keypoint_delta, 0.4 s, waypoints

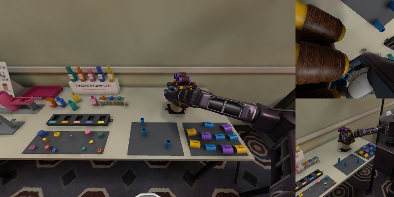R 131 368 483, 1 3 100, -64 77 -2, 15, tips 12 25 104, 20 51 105, 5 52 105, -8 36 47, -18 35 42. Base. Head 0 42. Camera 1336, 0 67 74, 100 0 0

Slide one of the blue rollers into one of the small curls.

R500500508491511500509489500t502514496i498492497m500494498r500500500l501499501 B500500500
